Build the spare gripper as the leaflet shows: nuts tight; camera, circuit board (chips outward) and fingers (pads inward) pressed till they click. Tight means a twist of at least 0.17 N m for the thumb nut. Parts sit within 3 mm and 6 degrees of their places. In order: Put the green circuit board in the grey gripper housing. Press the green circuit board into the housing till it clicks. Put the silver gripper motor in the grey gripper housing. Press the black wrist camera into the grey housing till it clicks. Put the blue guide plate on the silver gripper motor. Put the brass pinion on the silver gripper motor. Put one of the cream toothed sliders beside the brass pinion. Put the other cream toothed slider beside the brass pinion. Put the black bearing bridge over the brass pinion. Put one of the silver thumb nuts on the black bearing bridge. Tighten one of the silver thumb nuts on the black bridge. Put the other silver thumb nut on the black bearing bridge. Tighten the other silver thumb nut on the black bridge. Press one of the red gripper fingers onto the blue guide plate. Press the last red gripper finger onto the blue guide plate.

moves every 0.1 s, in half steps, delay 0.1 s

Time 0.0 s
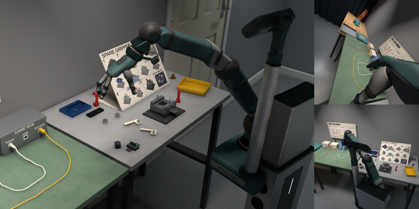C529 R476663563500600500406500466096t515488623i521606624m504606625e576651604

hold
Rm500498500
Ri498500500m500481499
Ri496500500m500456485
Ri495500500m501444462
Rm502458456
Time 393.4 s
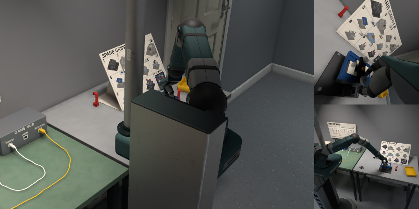C529 R529725680527595514454500589019t515523624i515571626m506544574e537611587

Rt500504500i500494500
Rt500504500i500499500
R502502500t500504500
Rt500500499i500496499
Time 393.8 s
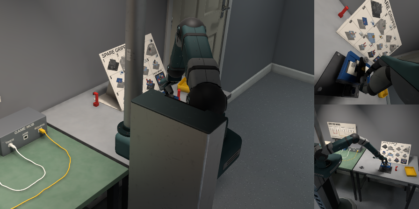C529 R529725680527595514454500589011t515529624i515566626m506544574e537611587

Rt501507498i502488497m500500499
Rt501514495i503481494m500500497
Rt502520494i504477492
R502500498500502502500m500500497
R502500500497512510500m500500497
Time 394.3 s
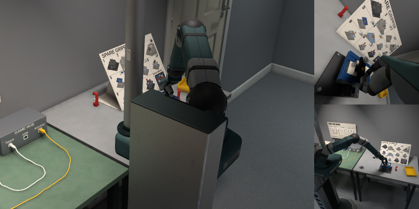C529 R529726680527595514454500589009t516530624i515564625m507544572e537611587

R504500503491522517500m500500497
R506500503491528521500m500500497
R508500501493530521500
R508500501493532521500m500500497
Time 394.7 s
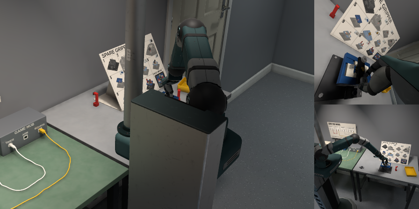C529 R529725680519598507466500594008t515530624i516564625m507544568e538612587

R506500499495532521500
R506500499497532522500m500500497
R506500499497528520500
R506500499498518512500t506519494m500501498
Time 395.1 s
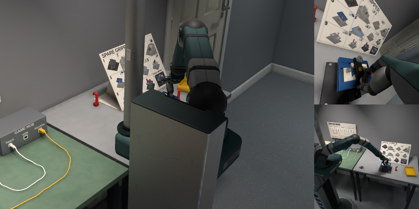C529 R529726680504600501488500599008t513531624i516563625m507544565e539612588

R504500499499508506500
hold
R502500498500500500500
R502500498500502500500
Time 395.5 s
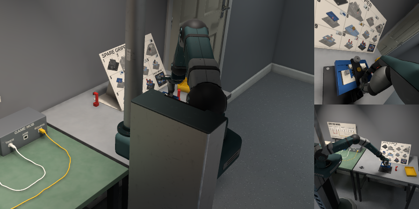C529 R530726681498600500497500600008t513531624i516563625m507545563e539613588

R502500498501512508500
R505500497502524516500t507519493i502480493m500500499
R507500497501530520500
R507502497501530522500t508519494
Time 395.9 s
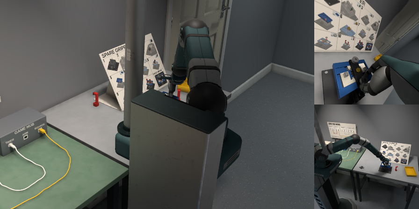C529 R530726680490600501507500600008t512532623i516563625m507545563e540612588

R507502497503530523500
R507502495505530523500
R507502495507530523500t510519494i503480493
R509502495507528521500
